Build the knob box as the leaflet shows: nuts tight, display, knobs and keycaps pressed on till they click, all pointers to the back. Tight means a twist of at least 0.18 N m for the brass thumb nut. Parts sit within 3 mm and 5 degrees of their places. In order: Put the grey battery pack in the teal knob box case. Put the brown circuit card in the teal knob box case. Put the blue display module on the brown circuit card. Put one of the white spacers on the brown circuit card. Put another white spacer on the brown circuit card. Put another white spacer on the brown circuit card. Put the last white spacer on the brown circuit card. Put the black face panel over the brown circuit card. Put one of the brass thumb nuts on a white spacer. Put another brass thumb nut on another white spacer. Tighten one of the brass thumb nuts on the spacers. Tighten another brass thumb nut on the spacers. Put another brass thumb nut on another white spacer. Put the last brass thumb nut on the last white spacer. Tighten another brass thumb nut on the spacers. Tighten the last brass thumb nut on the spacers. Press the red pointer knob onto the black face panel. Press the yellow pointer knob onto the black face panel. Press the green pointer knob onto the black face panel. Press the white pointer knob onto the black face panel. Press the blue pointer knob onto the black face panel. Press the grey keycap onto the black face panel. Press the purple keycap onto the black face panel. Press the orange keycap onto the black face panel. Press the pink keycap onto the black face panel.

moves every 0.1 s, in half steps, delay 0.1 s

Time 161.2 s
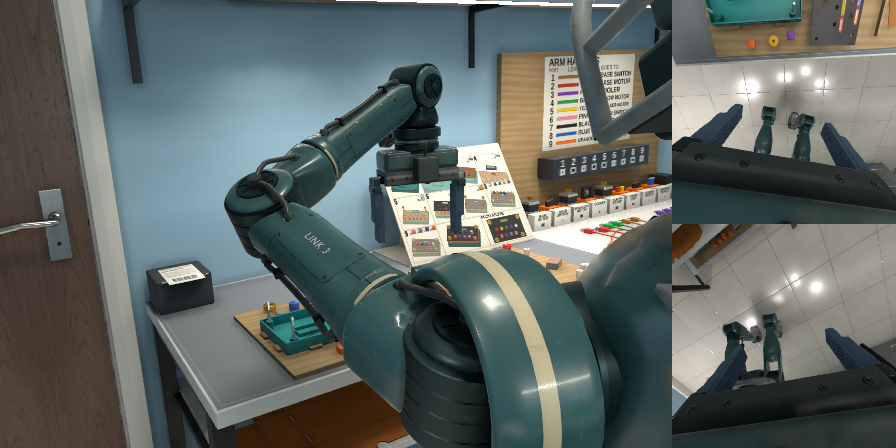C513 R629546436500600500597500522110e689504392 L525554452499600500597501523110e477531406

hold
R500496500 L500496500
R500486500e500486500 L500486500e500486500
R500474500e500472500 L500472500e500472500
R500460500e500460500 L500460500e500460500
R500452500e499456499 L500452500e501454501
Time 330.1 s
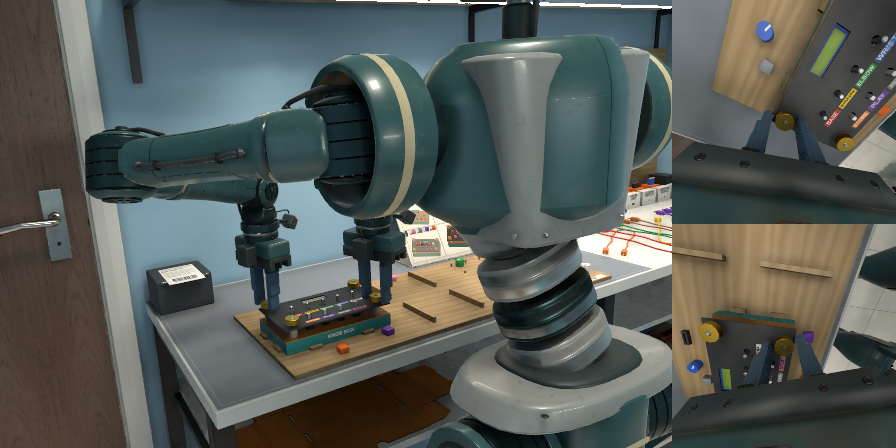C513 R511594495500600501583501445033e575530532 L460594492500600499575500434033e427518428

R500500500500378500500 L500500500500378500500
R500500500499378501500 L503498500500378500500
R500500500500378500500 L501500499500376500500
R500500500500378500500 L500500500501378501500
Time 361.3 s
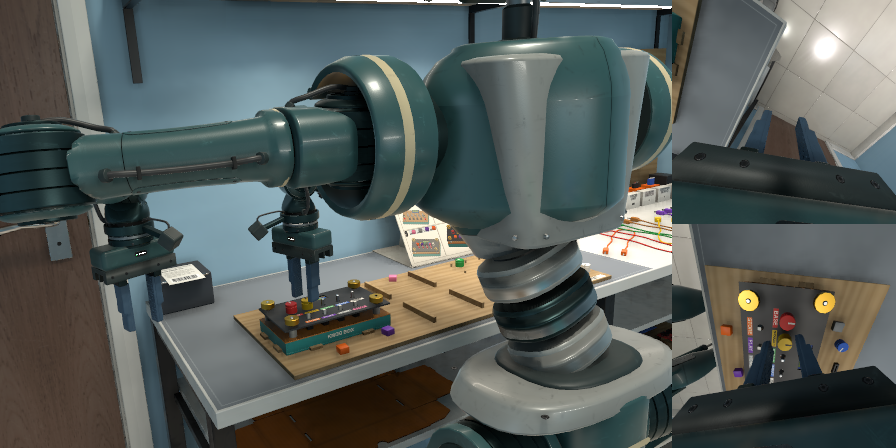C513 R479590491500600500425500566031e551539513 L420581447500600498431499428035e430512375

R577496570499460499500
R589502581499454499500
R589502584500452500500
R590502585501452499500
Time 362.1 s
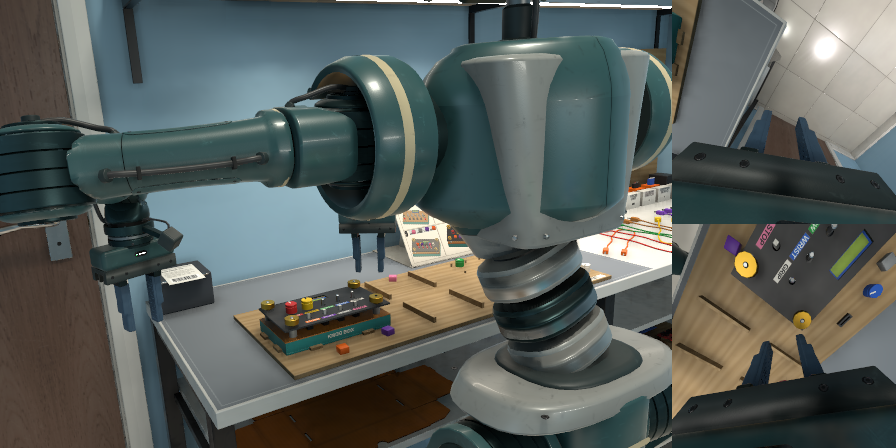C513 R512589522501600500401500511034e586535533 L420581447500600498431499428035e430512375

R587512582500452500500
R589512584500452500500
R590512582501452499500
R590512585501452499500
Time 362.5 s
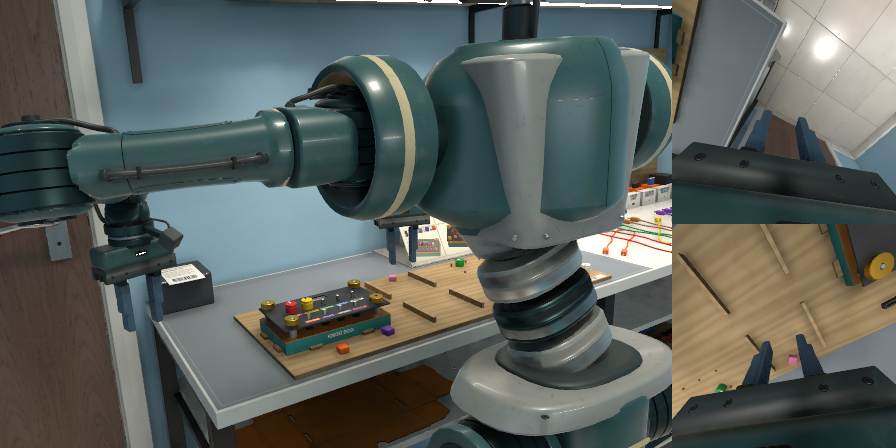C513 R530591540500600500403500476034e605533536 L420581447500600498431499428035e430512375

R589512584500452500500
R587512582500450500500
R587512582500452500500
R584514580501454499500
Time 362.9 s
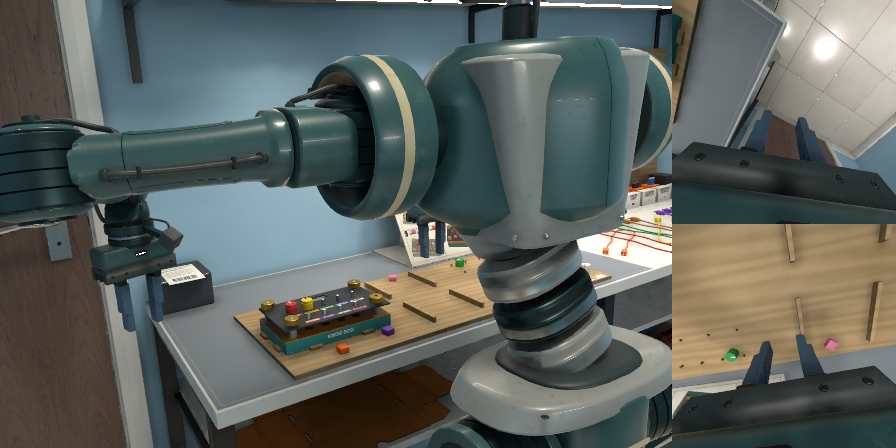C513 R549594558501600500417501444034e620530534 L420581447500600498431499428035e430512375

R579516574500458500500
R556520551500468500500
R531520528501482499500
R509514508
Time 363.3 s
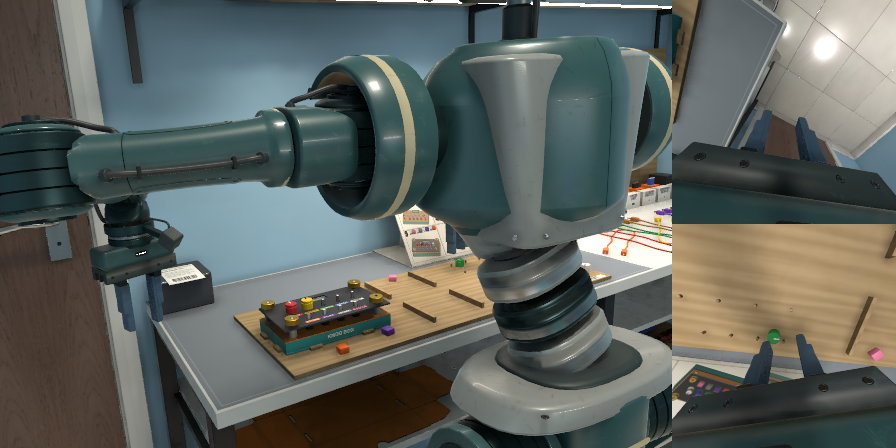C513 R565597573501600499437500423034e627529532 L420581447500600498431499428035e430512375

hold
hold
R500500500
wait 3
R499512501500500503500
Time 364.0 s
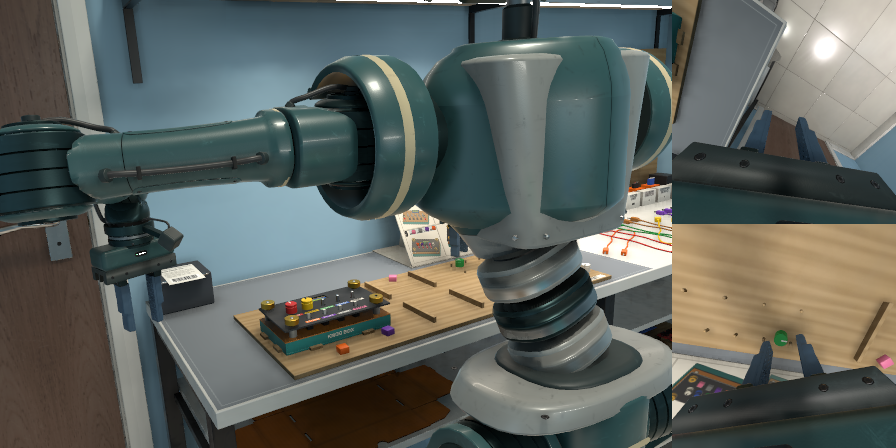C513 R567599574502600500439501421034e627529532 L420581447500600498431499428035e430512375

R499524504500498503500
R499532501
R500534500
R500524500e493502502
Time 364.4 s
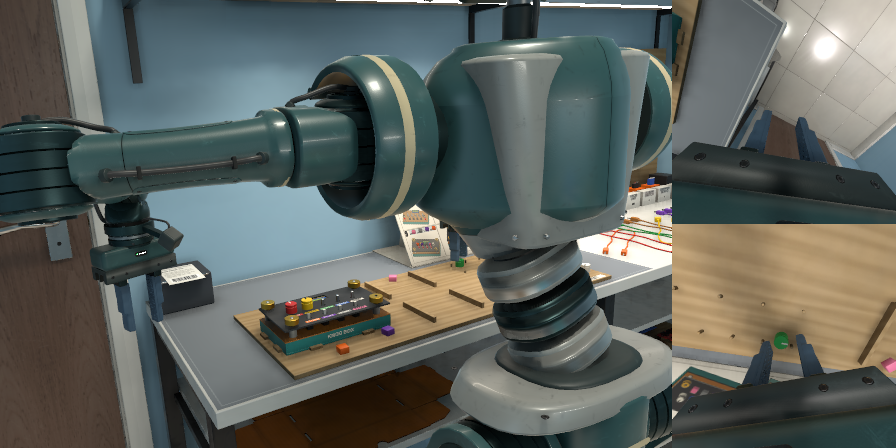C513 R566603574501600500440500420034e626531532 L420581447500600498431499428035e430512375

R500510500
R499502501
hold
hold
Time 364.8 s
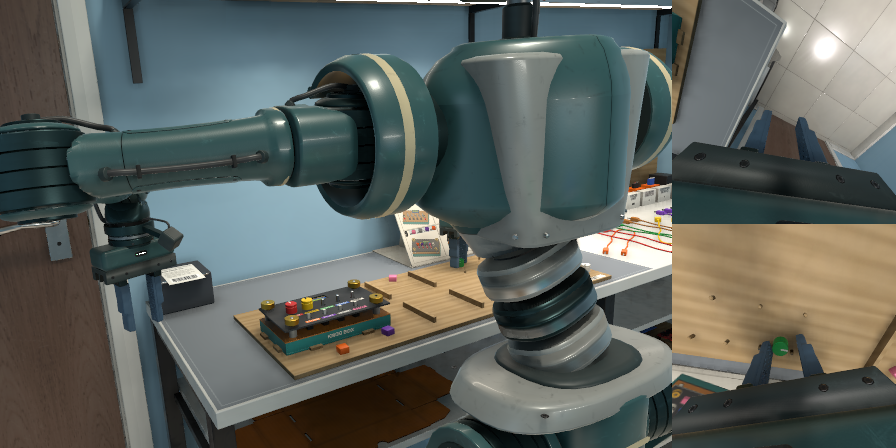C513 R566606574501600500440501420034e625531532 L420581447500600498431499428035e430512375

hold
R500500500500500500466
hold
hold
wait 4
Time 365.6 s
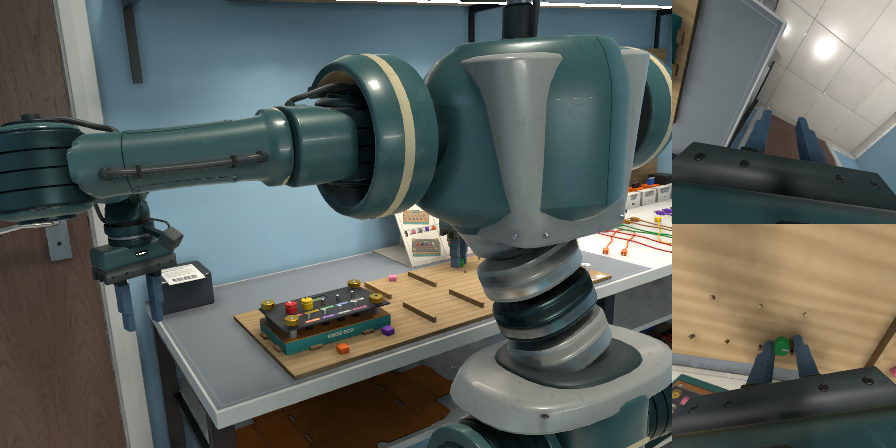C513 R566606574501600500440501420023e625531532 L420581447500600498431499428035e430512375

hold
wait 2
R500486500
R499474499500502500500
R487468488500508500500
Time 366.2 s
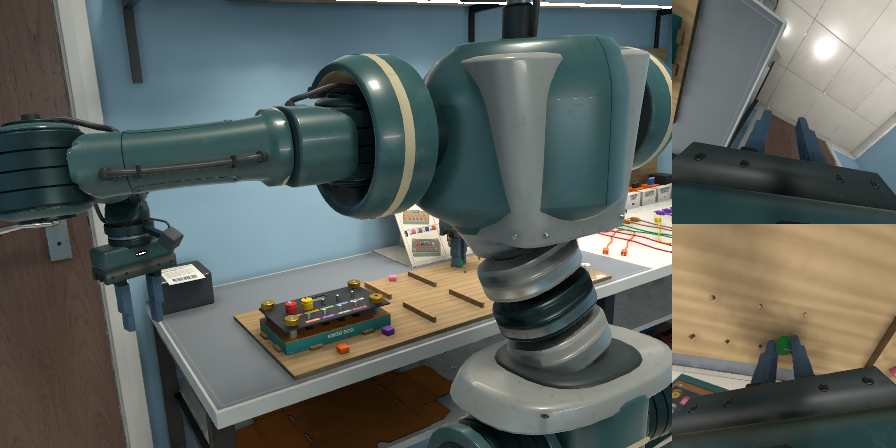C513 R566606574501600500440501420019e626531532 L420581447500600498431499428035e430512375

R470474470500516500500
R444476446500530500500
R424476426500542500500
R411476414499548499500
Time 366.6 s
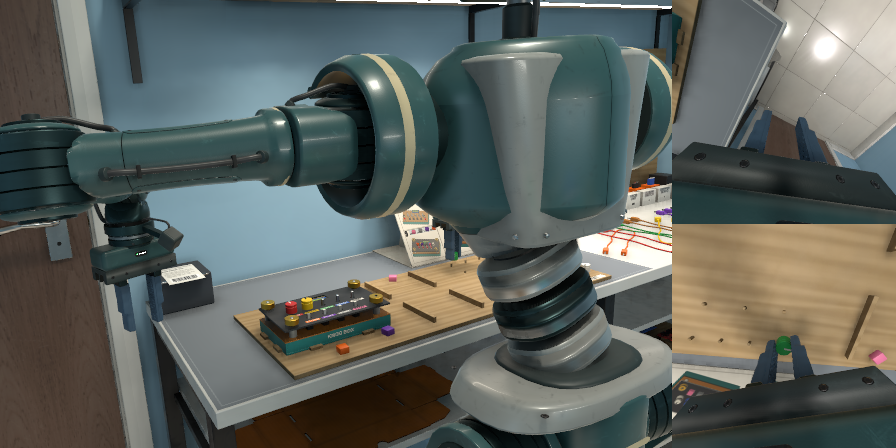C513 R560600568501600501431501428019e625529533 L420581447500600498431499428035e430512375

R409478412499548499500
R411480414499548501500
R411480414499550501500
R409480412499550499500
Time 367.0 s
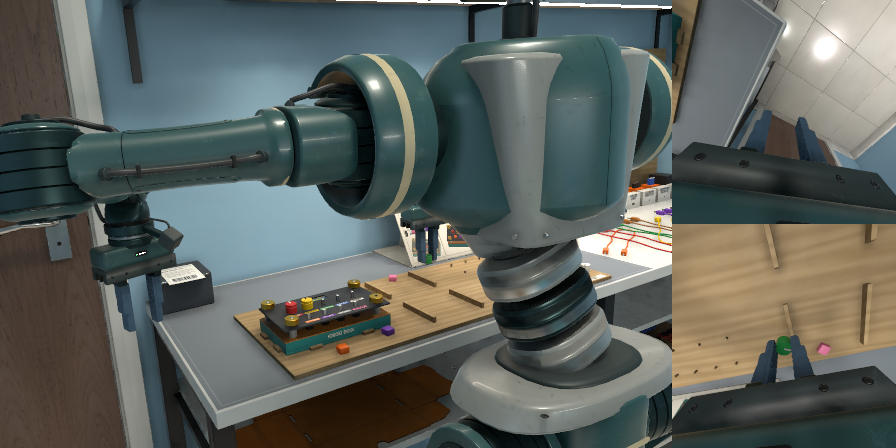C513 R541595550501600501410501456019e615532535 L420581447500600498431499428035e430512375

R409480412499550499500
R409478412500550500500
R409478412499550501500
R409480412499548501500e404506486
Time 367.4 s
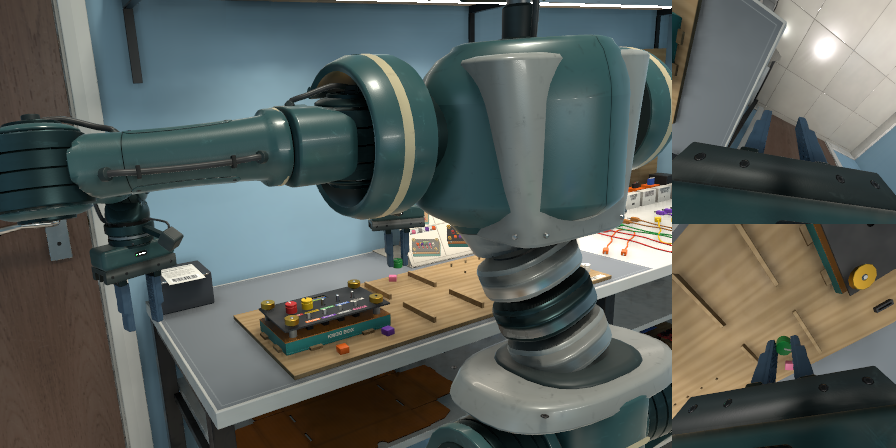C513 R523590532501600500400501490019e597535535 L420581447500600498431499428035e430512375

R411484414500548500500e403504479
R409484412500550500500
R411486414500550500500
R411488414499550501500
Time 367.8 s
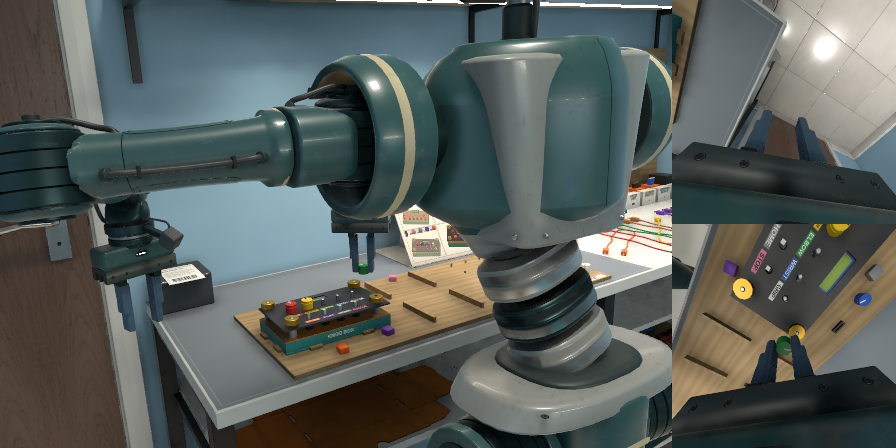C513 R504587513501600501403500525019e577536530 L420581447500600498431499428035e430512375

R417492419499546501500
R436498439499534501500
R462506465500520500500
R484506485500510500500
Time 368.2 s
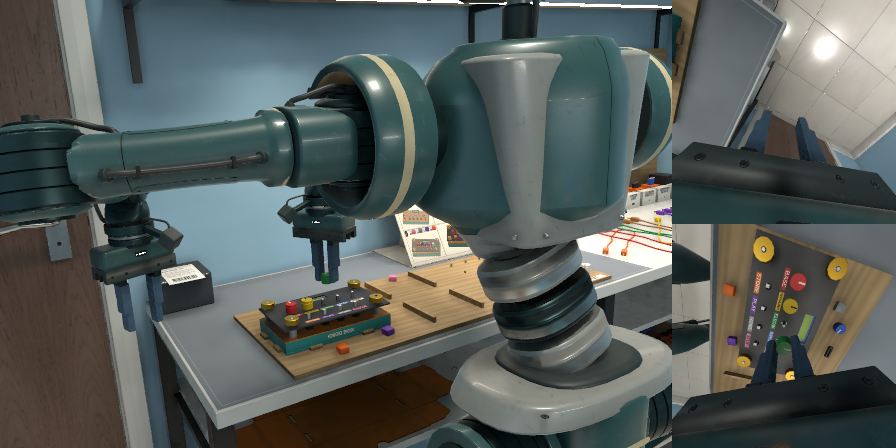C513 R487585497500600500416500554019e558537520 L420581447500600498431499428035e430512375

hold
R500500500
hold
hold
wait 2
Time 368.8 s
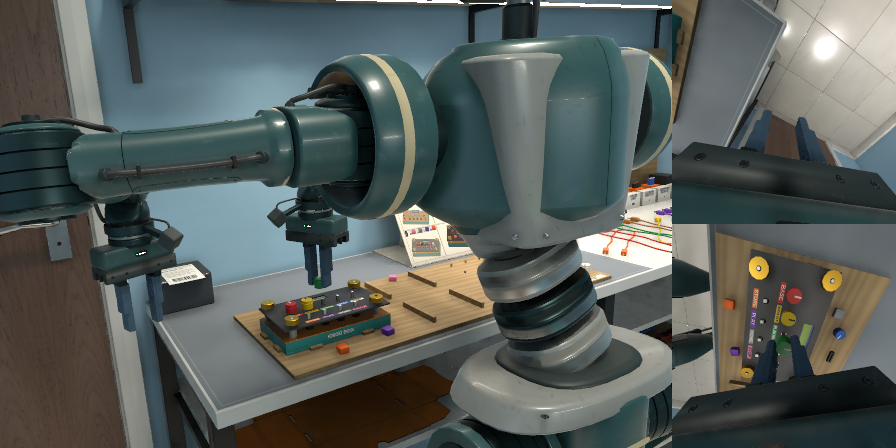C513 R485586495500600500418500558019e556537518 L420581447500600498431499428035e430512375

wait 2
R503518503500504500500
R506536503501508499500
R504534501
R501518501501502501500
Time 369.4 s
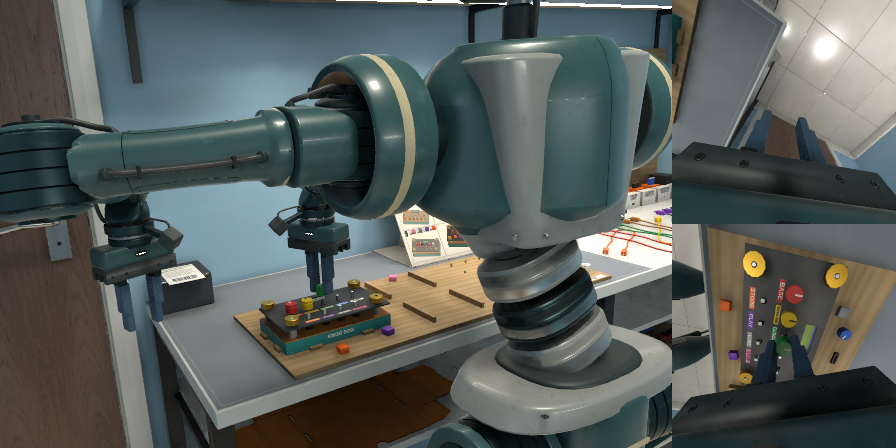C513 R486590495501600501420500561019e557539518 L420581447500600498431499428035e430512375

R500510500
R500510500
R500512500
R500512500
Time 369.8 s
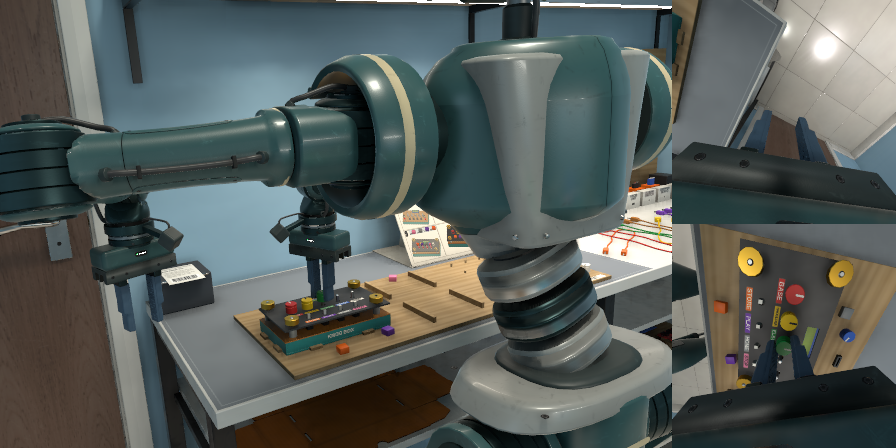C513 R486593495500600501421499561019e557540518 L420581447500600498431499428035e430512375

R500512500
R500512500
R500512500
hold
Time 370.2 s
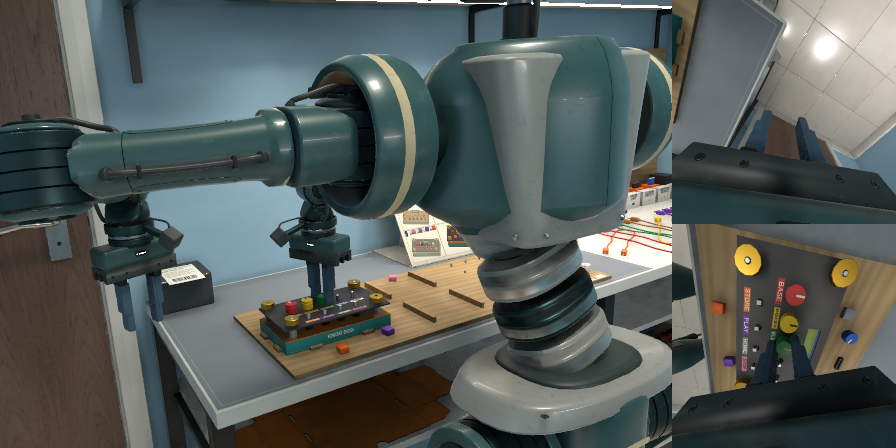C513 R486594495500600501421499561019e557541518 L420581447500600498431499428035e430512375

R500506500
R500502500
R500500500
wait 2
R500500500500500500514
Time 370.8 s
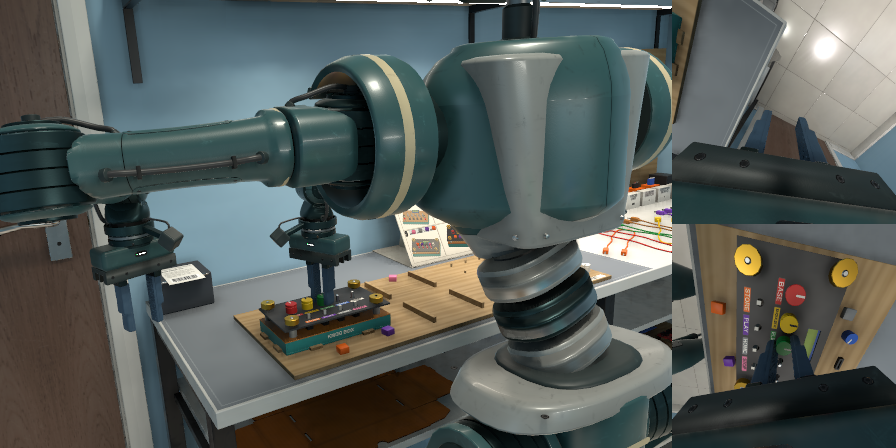C513 R486594495500600501421500561019e557541518 L420581447500600498431499428035e430512375

R500500500500500500508
hold
hold
R500490500
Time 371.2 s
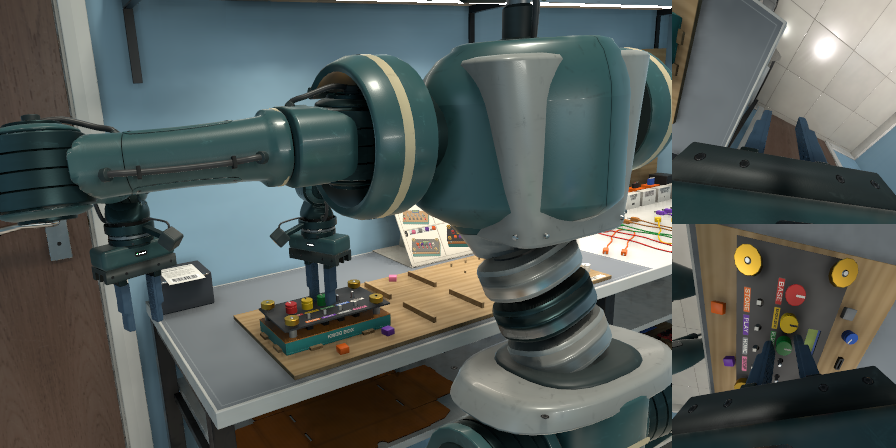C513 R486594495500600501421500561027e557541518 L420581447500600498431499428035e430512375

R500474500
R510468504500496500504
R527474511500488500500
R559484524500472500503
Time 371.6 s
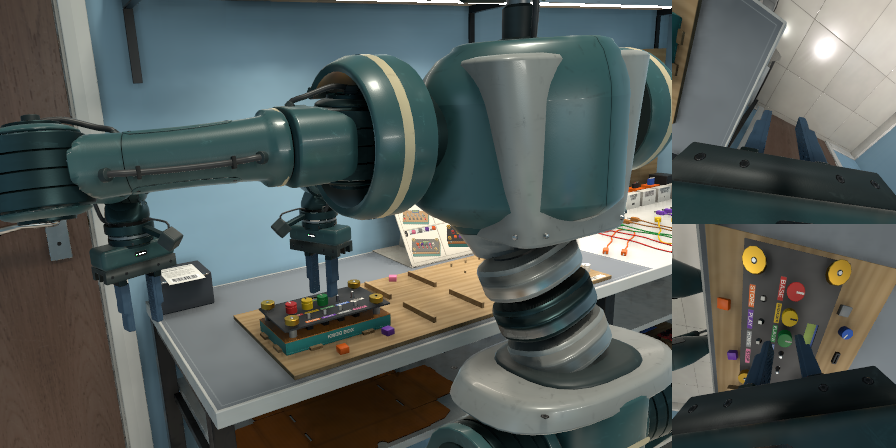C513 R487590496500600501419500559031e558539519 L420581447500600498431499428035e430512375

R592492535500456500500
R617500544499446499500
R625506546499442499500
R625508546500440500500
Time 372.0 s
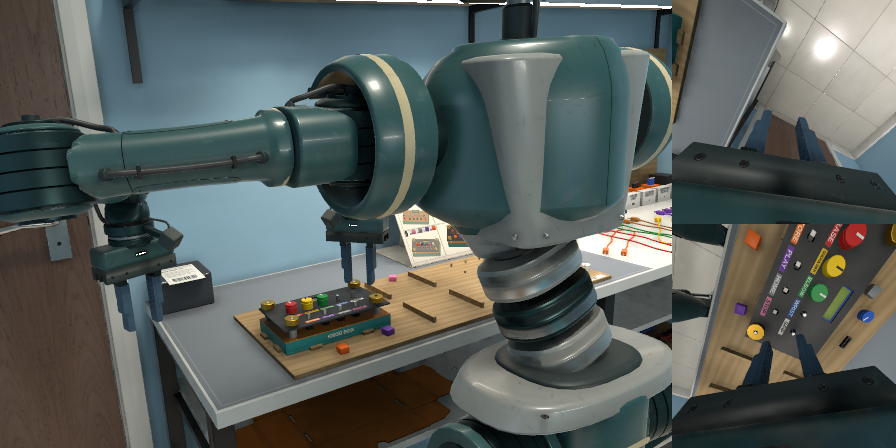C513 R507588504500600501405500531034e574538528 L420581447500600498431499428035e430512375

R625508546500440497500
R627508548500440497500
R625508546500442497500
R625508546500442500500
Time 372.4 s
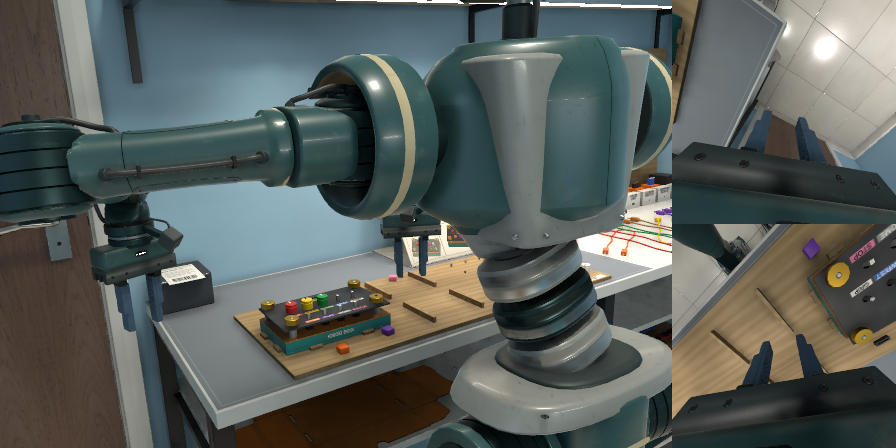C513 R533590514500600501401500488034e601535535 L420581447500600498431499428035e430512375

R624508545500442500500
R623508547500442500500
R623508547500442497500
R624508548500440497500
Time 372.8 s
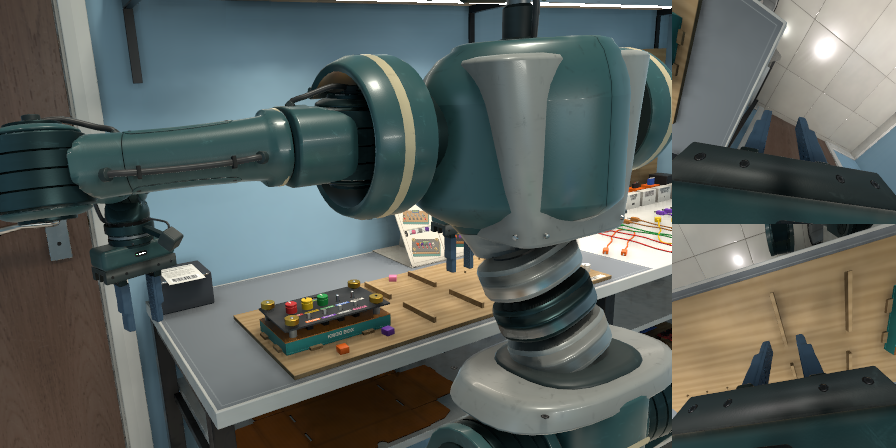C513 R559591524500600501414500449034e630529531 L420581447500600498431499428035e430512375

R623508547500440500500
R623506547500440500500
R624506548501440499500
R624508548501442499500
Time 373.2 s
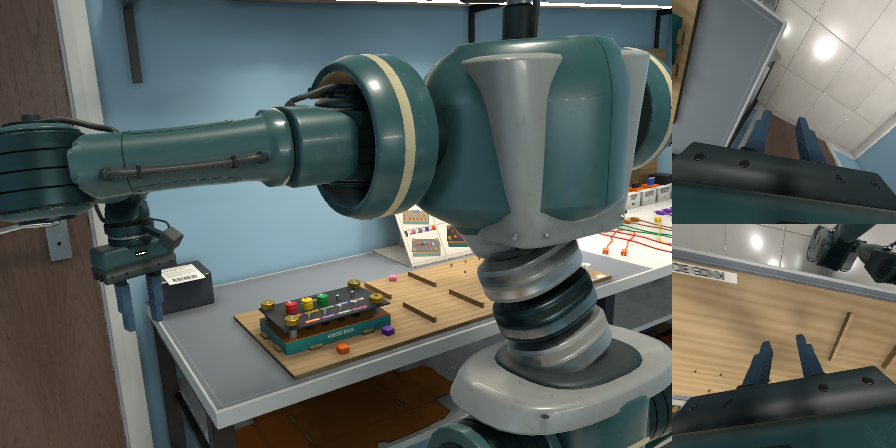C513 R585593534501600500444501417034e654521518 L420581447500600498431499428035e430512375

R621508548500442500500
R621508548500440500500
R621508548501440499500
R624508548501442499500
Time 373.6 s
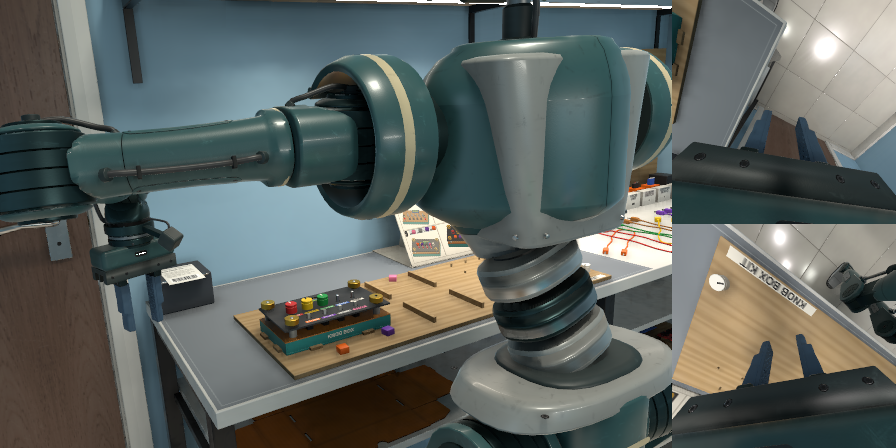C513 R611595544501600500482500402034e667513504 L420581447500600498431499428035e430512375

R617510547500444500500
R594514537500454500500
R562520524501470499500
R527518511501484499500
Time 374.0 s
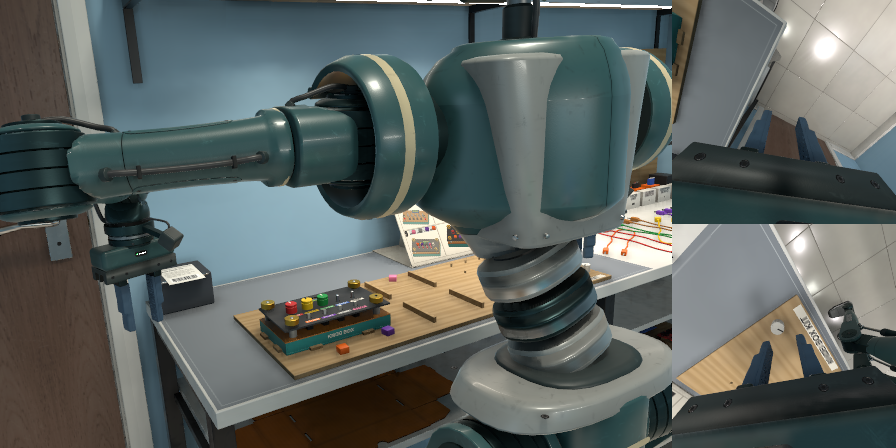C513 R633597552501600500518500402034e671509496 L420581447500600498431499428035e430512375

R507508504
hold
hold
hold
hold
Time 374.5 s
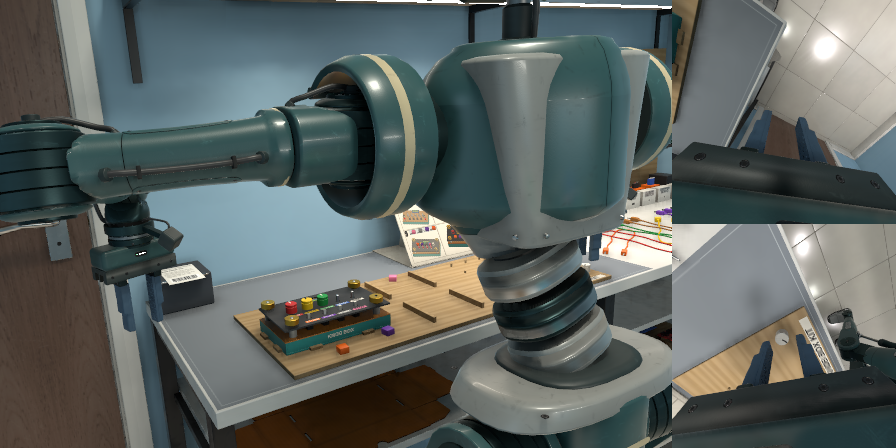C513 R635599553501600500522500402034e671509496 L420581447500600498431499428035e430512375

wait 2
R500512503
R497526506
R497534503
R499534501
R500522500
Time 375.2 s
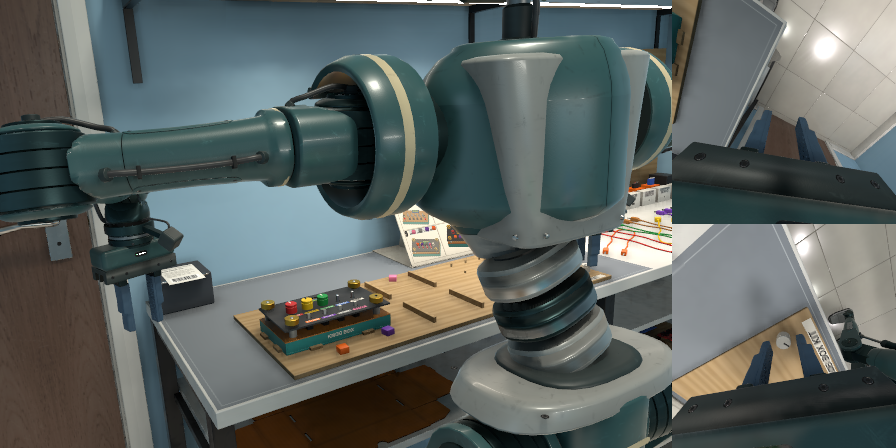C513 R635603554501600500522500402034e670511499 L420581447500600498431499428035e430512375

R500512500
hold
hold
R500500500500500500466
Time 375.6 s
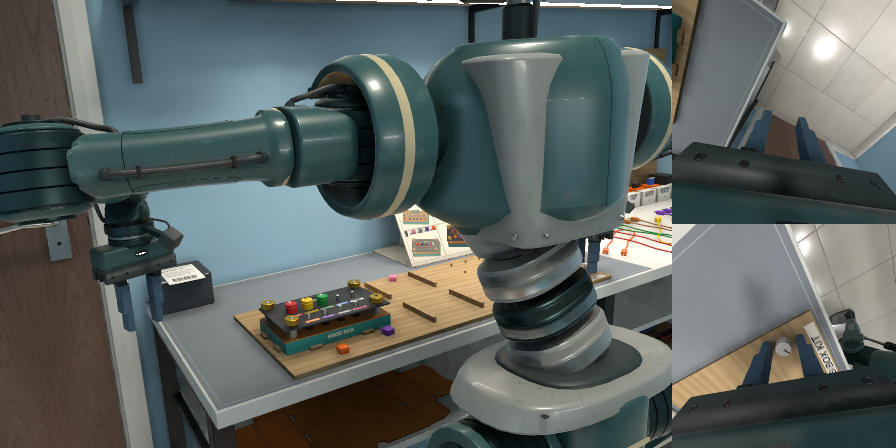C513 R635606554501600500522500402034e669512500 L420581447500600498431499428035e430512375

hold
hold
hold
hold
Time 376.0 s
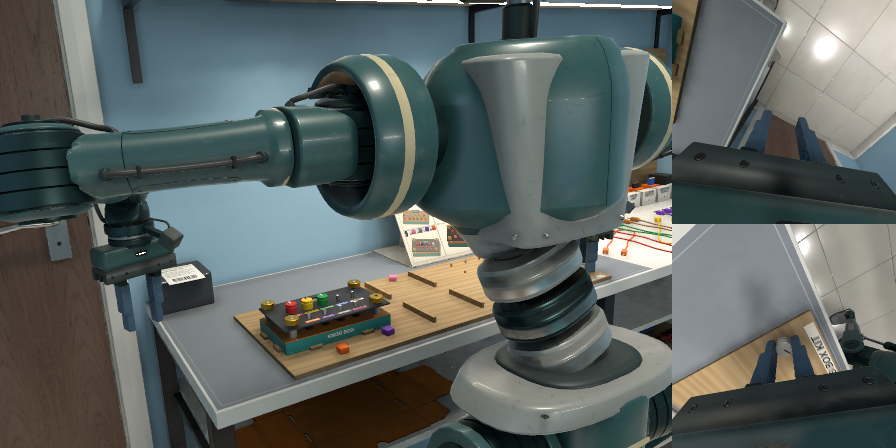C513 R635606554501600500522500402020e669512500 L420581447500600498431499428035e430512375

hold
R500486500
R497472500
R484470494500506500500
R462476485500516500500
